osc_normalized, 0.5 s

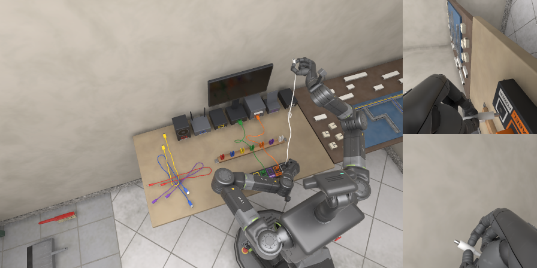R 607 -277 543, 92 34 -20, 35 -94 1, 1, tips 19 35 107, 19 56 108, 6 45 63, -10 43 57, -22 42 52. L 324 -158 84, 77 -19 -61, 21 98 -4, 0, tips 14 -38 124, 18 -52 126, 6 -45 63, -10 -43 56, -22 -42 51. Base. Camera 36 474 1461, 44 -20 -88, -48 -88 -4

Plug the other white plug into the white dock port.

[0.001, 0.002, 0.000, 0.000, 0.000, 0.000, 0.99, 0.000, 0.000, 0.000, 0.000, 0.000, 0.000, 0.000, 0.000, 0.000, 0.000, 0.000, 0.000, 0.000, 0.000, 0.000, 0.011, 0.000, 0.000, -0.113, 0.124, 0.003, 1.00, 0.000, 0.000, 0.000, 0.000, 0.000, 0.000, 0.000, 0.000, 0.000, 0.000, 0.000, 0.000, 0.000, 0.000, 0.000, 0.000, 0.000, 0.000]
